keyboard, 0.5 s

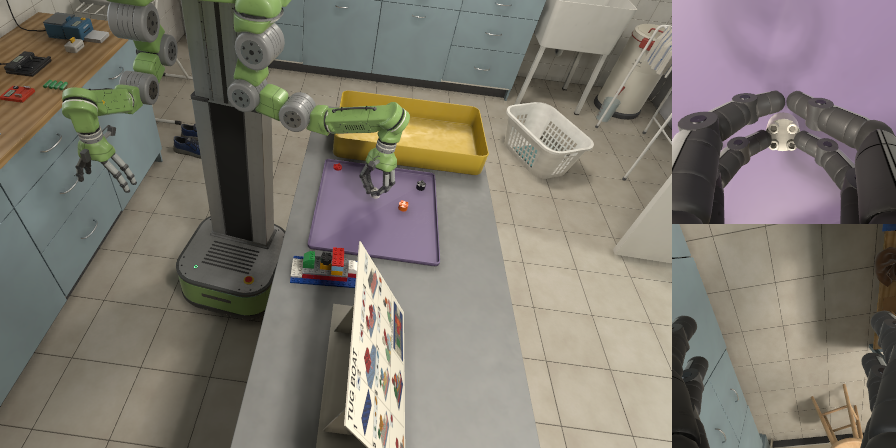R -608 937 1047, 0 100 0, 97 0 -24, 126, tips 18 -74 147, 18 74 147, -18 74 147, -18 -74 147. L 203 978 1120, -10 98 -16, -84 0 55, 0, tips 18 9 143, 18 -7 143, -18 -18 146, -18 17 146. Base. Camera 1044, 6 71 70, 100 -8 0

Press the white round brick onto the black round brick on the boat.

L> a48 r28 s101 q10
